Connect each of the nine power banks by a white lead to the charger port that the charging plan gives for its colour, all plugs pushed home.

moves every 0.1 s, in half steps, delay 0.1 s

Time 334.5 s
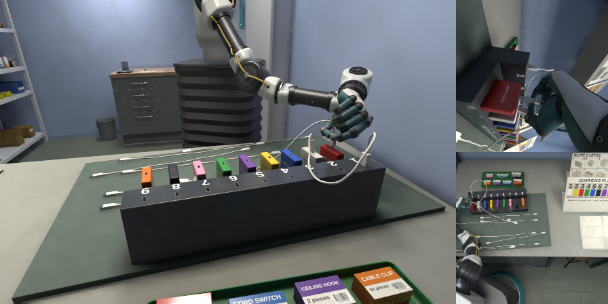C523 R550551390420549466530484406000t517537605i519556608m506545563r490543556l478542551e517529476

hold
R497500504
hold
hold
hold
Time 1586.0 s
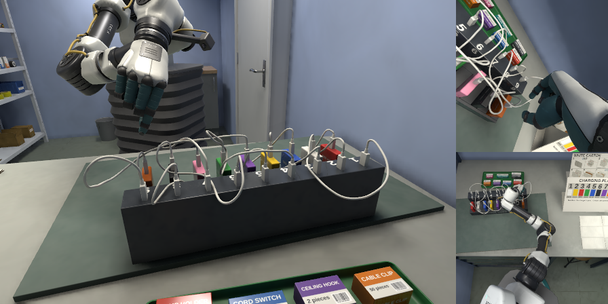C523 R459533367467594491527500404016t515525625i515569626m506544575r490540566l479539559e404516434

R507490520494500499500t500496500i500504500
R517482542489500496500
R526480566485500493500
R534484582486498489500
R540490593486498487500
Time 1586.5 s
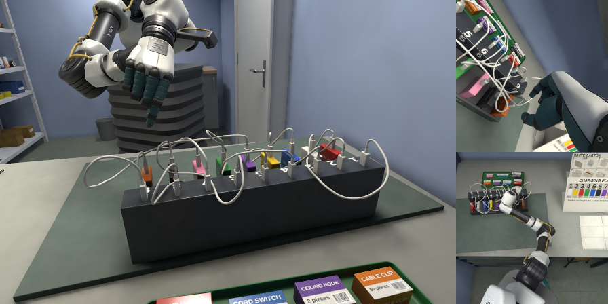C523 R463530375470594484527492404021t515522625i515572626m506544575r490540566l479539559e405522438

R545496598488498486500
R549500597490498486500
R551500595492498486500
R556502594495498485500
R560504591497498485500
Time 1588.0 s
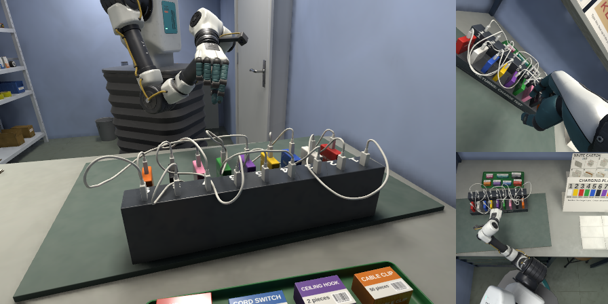C523 R489532416494596474526476407022t515521625i515573626m506544575r490540566l479539559e436545483

hold
hold
hold
hold
hold
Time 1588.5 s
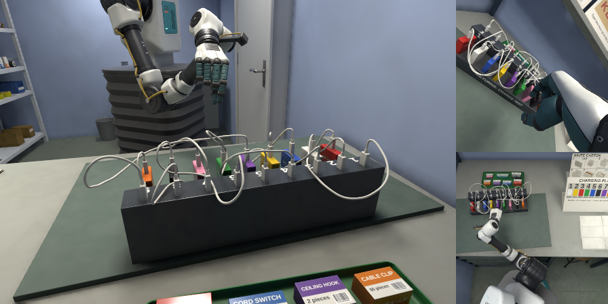C523 R490533416494596474526476407022t515521625i515573626m506544575r490540566l479539559e436545483

done
